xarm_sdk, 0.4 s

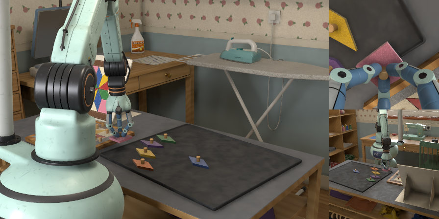R 395 270 853, 1 -1 -100, -31 95 -1, 8, tips 0 -13 146, 10 6 146, -10 6 145. Base. Camera -623 -858 1413, 71 63 -30, 66 -75 -2
arm.set_servo_cartesian([395.4, 269.5, 852.7, -179.5, 0.7, -161.8])
arm.set_gripper_position(47)
arm.move_thumb(0.0, -12.9, 145.6)
arm.move_index(9.9, 5.9, 145.8)
arm.move_middle(-10.0, 5.6, 145.4)
base.move(0.0, 0.0, 0.0)

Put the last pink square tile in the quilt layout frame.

arm.set_servo_cartesian([336.4, 367.2, 847.4, -180.2, 0.1, -160.5])
arm.set_gripper_position(0)
arm.move_thumb(0.0, -7.7, 143.2)
arm.move_index(3.9, 0.9, 142.8)
arm.move_middle(-4.3, 2.8, 142.5)
base.move(0.0, 0.1, 0.0)
